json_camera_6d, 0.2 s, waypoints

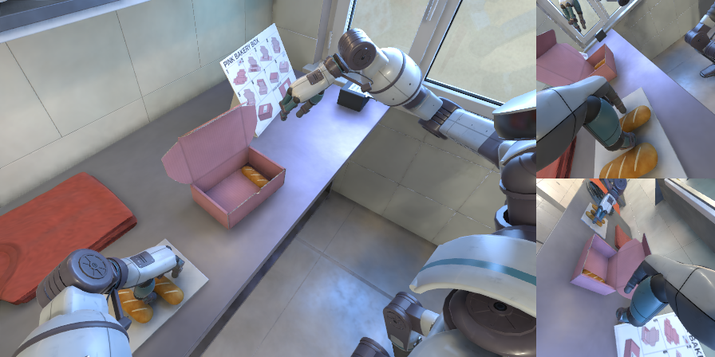R 75 -199 921, -32 44 84, -86 24 -45, 22, tips 22 29 153, 23 87 155, 8 54 93. L -252 254 718, -10 63 77, -59 59 -55, 32, tips 21 -21 153, 22 -92 154, 9 -54 92. Camera 738, 4 -68 -73
{"right": {"position": [0.075, -0.199, 0.921], "rotation": [0.406, 0.862, -0.303, -0.858, 0.245, -0.452], "gripper": 0.022, "thumb": [0.022, 0.029, 0.153], "index": [0.023, 0.087, 0.155], "middle": [0.008, 0.054, 0.093]}, "left": {"position": [-0.252, 0.254, 0.718], "rotation": [0.800, 0.509, -0.317, -0.592, 0.585, -0.555], "gripper": 0.032, "thumb": [0.021, -0.021, 0.153], "index": [0.022, -0.092, 0.154], "middle": [0.009, -0.054, 0.092]}}

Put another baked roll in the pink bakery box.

{"right": {"position": [0.075, -0.199, 0.921], "rotation": [0.406, 0.862, -0.304, -0.858, 0.245, -0.451], "gripper": 0.021, "thumb": [0.022, 0.029, 0.153], "index": [0.022, 0.087, 0.154], "middle": [0.008, 0.054, 0.093]}, "left": {"position": [-0.253, 0.256, 0.719], "rotation": [0.800, 0.509, -0.318, -0.593, 0.589, -0.549], "gripper": 0.026, "thumb": [0.021, -0.025, 0.153], "index": [0.022, -0.088, 0.154], "middle": [0.009, -0.055, 0.092]}}
